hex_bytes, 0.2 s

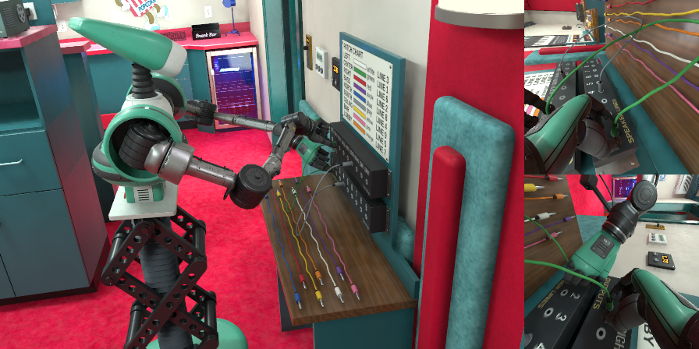R 195 593 1522, 79 60 10, -13 1 99, 12, tips 15 28 124, 15 66 125, 7 44 69, -10 41 62, -21 39 56. L 188 707 1567, 79 60 10, -13 1 99, 12, tips 15 -27 124, 15 -66 125, 6 -43 70, -10 -41 62, -21 -39 57. Base. Camera 1638, -3 41 91, 100 8 0

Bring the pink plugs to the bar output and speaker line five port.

8047FE7FA800800800DFC8008008008008008008008008008018028127FA8018128008007F9800800800DF58008008008008008008008008008017FE8127F97FF812800800800
